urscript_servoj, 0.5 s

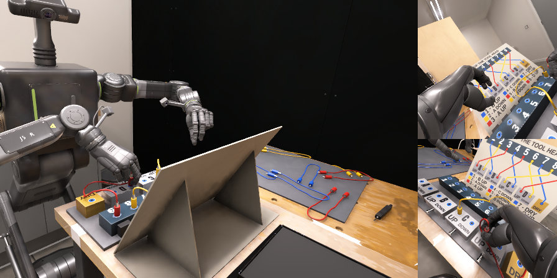R joints 72 26 -74 121 43 -76 79, 416 59 930, -6 34 -94, 95 31 6, 4, tips 16 37 124, 23 54 125, 6 57 125, -10 43 56, -22 42 51. L joints 65 83 -61 122 70 -15 21, 496 244 1040, 51 -40 -76, -66 38 -65, 26, tips 15 -27 124, 24 -67 125, 6 -68 125, -10 -41 67, -21 -39 60. Torso joints 256. Base. Camera 997 -319 1292, -59 74 -32, 76 64 8
servoj([1.2624, 0.4460, -1.2851, 2.1076, 0.7464, -1.3195, 1.3734]) # right
rq_move(245) # right
set_thumb([0.016, 0.037, 0.124]) # right
set_index([0.023, 0.054, 0.125]) # right
set_middle([0.006, 0.057, 0.125]) # right
set_ring([-0.010, 0.043, 0.056]) # right
set_little([-0.022, 0.042, 0.051]) # right
servoj([1.1330, 1.4441, -1.0724, 2.1341, 1.2207, -0.2588, 0.3715]) # left
rq_move(186) # left
set_thumb([0.015, -0.027, 0.124]) # left
set_index([0.024, -0.067, 0.125]) # left
set_middle([0.006, -0.068, 0.125]) # left
set_ring([-0.010, -0.041, 0.067]) # left
set_little([-0.021, -0.039, 0.060]) # left
set_torso([0.256])
set_base([0.000, 0.000, 0.0000])

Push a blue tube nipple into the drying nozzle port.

servoj([1.1661, 0.5375, -1.3024, 2.1897, 0.5743, -1.1745, 1.4302]) # right
rq_move(255) # right
set_thumb([0.018, 0.059, 0.115]) # right
set_index([0.021, 0.042, 0.120]) # right
set_middle([0.006, 0.045, 0.120]) # right
set_ring([-0.010, 0.043, 0.055]) # right
servoj([1.1321, 1.4427, -1.0727, 2.1332, 1.2190, -0.2588, 0.3724]) # left
set_thumb([0.015, -0.026, 0.124]) # left
set_little([-0.022, -0.039, 0.059]) # left
set_base([0.000, 0.000, 0.0001])
